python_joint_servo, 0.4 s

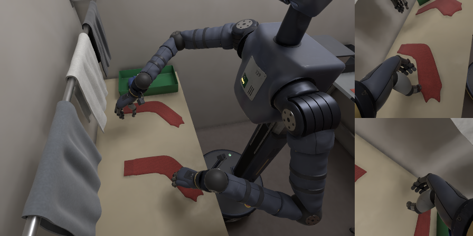R joints 69 37 -86 92 40 -63 64, 623 -145 930, 1 0 -100, 100 3 1, 38, tips 15 21 124, 21 73 125, 4 73 125, -12 74 122, -28 76 110. L joints -12 31 -3 128 43 -73 -19, 380 213 873, 0 0 -100, -76 65 0, 43, tips 15 -18 125, 21 -76 125, 4 -76 126, -13 -77 122, -27 -79 109. Torso joints 766. Base. Camera 463 497 1636, -9 -64 -76, -99 14 0
right.servo_j([1.209, 0.640, -1.493, 1.604, 0.694, -1.096, 1.119])
right.gripper.move(0.038)
right.move_thumb(0.015, 0.021, 0.124)
right.move_index(0.021, 0.073, 0.125)
right.move_middle(0.004, 0.073, 0.125)
right.move_ring(-0.012, 0.074, 0.122)
right.move_little(-0.028, 0.076, 0.110)
left.servo_j([-0.217, 0.539, -0.056, 2.229, 0.745, -1.282, -0.326])
left.gripper.move(0.043)
left.move_thumb(0.015, -0.018, 0.125)
left.move_index(0.021, -0.076, 0.125)
left.move_middle(0.004, -0.076, 0.126)
left.move_ring(-0.013, -0.077, 0.122)
left.move_little(-0.027, -0.079, 0.109)
torso.move(0.766)
base.move(0.000, 0.000, 0.000)

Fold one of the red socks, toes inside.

right.servo_j([1.172, 0.421, -1.491, 1.474, 0.618, -1.148, 1.182])
right.move_thumb(0.015, 0.020, 0.124)
right.move_ring(-0.013, 0.074, 0.122)
left.servo_j([-0.274, 0.571, -0.035, 2.232, 0.798, -1.240, -0.390])
left.gripper.move(0.044)
left.move_little(-0.027, -0.078, 0.109)
